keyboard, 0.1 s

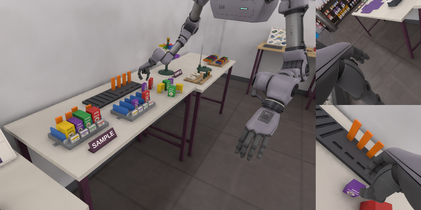R -81 554 1441, 0 100 0, -91 0 42, 30, tips 15 25 125, 23 70 125, 5 69 125, -11 40 66, -27 38 59. L 331 440 549, 0 100 0, 74 0 67, 96, tips 15 12 123, 26 -105 124, 5 -106 125, -16 -106 122, -40 -102 103. Base. Camera 660, 2 47 88, 100 -4 0

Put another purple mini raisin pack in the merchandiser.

R> f8 s1 z5
